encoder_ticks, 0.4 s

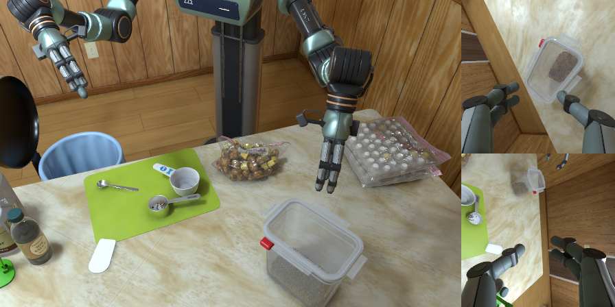R joints 63 -7 66 45 -92 -32, 716 -1 453, 35 77 -53, 40 39 83, 40, tips 0 -30 145, 12 28 146, -12 28 146. L joints 50 43 72 35 -96 -3, 644 567 354, 49 10 -87, -85 -17 -50, 59, tips 0 39 145, 12 -38 147, -12 -37 146. Torso joints 730. Camera 1221 633 974, -63 -32 -71, -45 89 0
2769,1973,2798,2558,1004,1687,40,0,-30,145,12,28,146,-12,28,146,2618,2541,2873,2446,956,2015,59,0,39,145,12,-38,147,-12,-37,146,730

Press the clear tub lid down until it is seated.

2768,1974,2799,2558,1004,1687,40,0,-29,145,12,28,146,-12,28,146,2622,2542,2876,2447,949,2016,60,0,39,145,12,-38,146,-12,-38,146,730
